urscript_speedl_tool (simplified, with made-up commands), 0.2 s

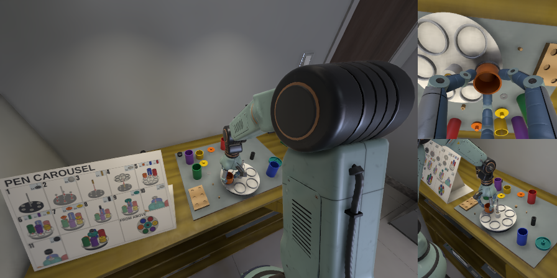R 96 561 417, 0 100 0, -100 0 6, 43, tips 0 -29 146, 26 15 146, -26 15 146. Base. Camera 649, 0 62 78, 100 0 0

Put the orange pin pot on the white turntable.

speedl(in_tool([0.000, 0.000, 0.000, 0.00, 0.00, 0.00]), a=5)
rq_move(201)
set_thumb([0.000, -0.056, 0.018])
set_index([0.065, 0.041, 0.027])
set_middle([-0.055, 0.037, 0.022])
set_base([0.000, 0.000, 0.00])
